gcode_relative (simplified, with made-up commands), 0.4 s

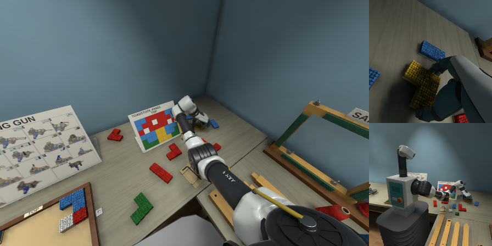R 590 -408 27, 0 1 -100, -26 -97 -1, 74, tips 15 4 125, 23 93 126, 7 93 125, -10 40 63, -21 39 57. Base. Head -26 38. Camera 125 -41 600, 64 -34 -69, -43 -90 5

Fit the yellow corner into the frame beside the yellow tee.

G91 G1 X-0.7 Y0.5 Z49.9 A0.1 B0.0 C5.6 S59.0
M100 (index) 0.7 -1.1 0.2
M100 (middle) -1.0 0.1 -0.2
M100 (ring) 0.1 -0.1 -4.1
M100 (little) -0.4 0.5 -3.3
